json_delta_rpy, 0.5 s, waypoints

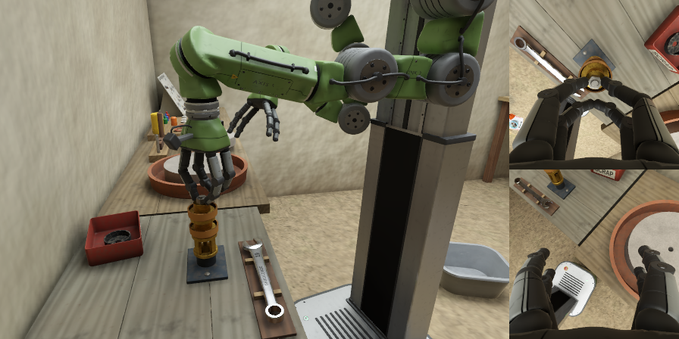R 328 -192 184, 46 35 -82, 50 -86 -9, 126, tips 18 -74 147, 18 74 147, -18 74 147, -18 -74 147. L 543 115 160, 0 1 -100, 55 -83 0, 15, tips 20 16 147, 18 -15 147, -18 -6 143, -18 6 143. Base. Camera 671 680 425, -35 -87 -36, -93 37 -1

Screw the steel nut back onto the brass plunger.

{"right": {"position": {"x": -0.1, "y": 0.2, "z": 0.2}, "rotation": {"roll": 0.0, "pitch": -0.1, "yaw": 0.0}}, "left": {"position": {"x": -1.6, "y": 1.8, "z": -0.6}, "rotation": {"roll": -0.5, "pitch": 0.2, "yaw": -7.0}, "grip": 0.24, "thumb": {"thumb_x": -1.6, "thumb_y": 7.4, "thumb_z": -0.4}, "index": {"index_x": 0.0, "index_y": -7.0, "index_z": -0.2}, "middle": {"middle_x": 0.0, "middle_y": -16.0, "middle_z": 4.0}, "ring": {"ring_x": 0.0, "ring_y": 15.0, "ring_z": 4.0}}, "base": {"forward": 0.1, "left": 0.1, "turn_left": 0.0}}
